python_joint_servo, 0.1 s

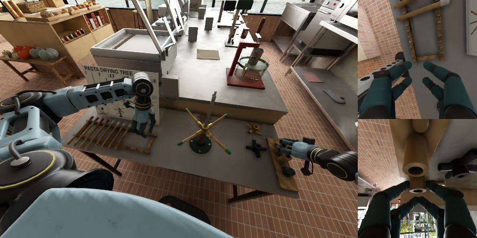R joints 95 76 -122 105 63 -21 -63, 555 -334 858, 65 23 -72, -34 94 0, 24, tips 18 -19 130, 19 21 131, -19 8 129, -19 -3 129. L joints 65 71 -70 123 -89 104 48, 339 284 918, -26 6 -96, 96 -6 -26, 21, tips 19 19 131, 19 -18 131, -19 -19 131, -19 19 131. Torso joints 677. Base. Camera 124 28 1371, 58 24 -78, 37 -93 0
right.servo_j([1.654, 1.325, -2.132, 1.831, 1.092, -0.363, -1.091])
right.gripper.move(0.024)
right.move_thumb(0.018, -0.019, 0.130)
right.move_index(0.019, 0.021, 0.131)
right.move_middle(-0.019, 0.008, 0.129)
right.move_ring(-0.019, -0.003, 0.129)
left.servo_j([1.139, 1.242, -1.214, 2.148, -1.549, 1.811, 0.837])
left.gripper.move(0.021)
left.move_thumb(0.019, 0.019, 0.131)
left.move_index(0.019, -0.018, 0.131)
left.move_middle(-0.019, -0.019, 0.131)
left.move_ring(-0.019, 0.019, 0.131)
torso.move(0.677)
base.move(0.000, 0.000, 0.000)

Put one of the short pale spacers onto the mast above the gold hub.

right.servo_j([1.758, 1.387, -2.092, 1.908, 1.248, -0.491, -1.238])
right.gripper.move(0.009)
right.move_thumb(0.018, -0.005, 0.125)
right.move_index(0.019, -0.003, 0.121)
right.move_middle(-0.019, -0.011, 0.119)
right.move_ring(-0.019, 0.014, 0.119)
left.servo_j([1.108, 1.379, -1.217, 2.203, -1.621, 1.754, 0.552])
left.move_index(0.019, -0.019, 0.131)
left.move_middle(-0.019, -0.018, 0.131)
